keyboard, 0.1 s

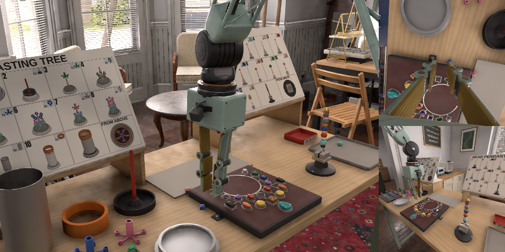R 48 480 891, -4 100 0, -68 -3 73, 28. Base. Camera 559, -1 34 94, 100 2 0

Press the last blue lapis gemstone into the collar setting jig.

> a5 f5 w1 k1 j1
